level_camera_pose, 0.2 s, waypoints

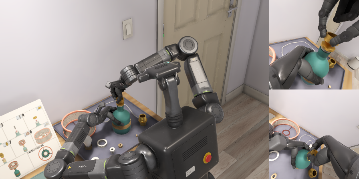R -118 949 1247, -1 100 0, -54 -1 84, 19, tips 27 30 122, 23 60 124, 6 67 124, -10 43 56, -22 42 51. L -112 1075 1253, 81 57 14, 17 1 -99, 96, tips 16 12 122, 22 -103 125, 4 -96 125, -13 -95 122, -28 -97 106. Base. Camera 1910, -2 58 81, 100 3 0
R470737562499600500446499584019t500500500i500500500m500500500r500500500l500500500 L472769563581557514517501401096t500500500i500500500m500500500r500500500l500500500 B500500500

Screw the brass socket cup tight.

R471738562500600500449500586000t492523492i498487495m499481493r500499500 L472769563580558515518501402082t499495501i500504501m501503500
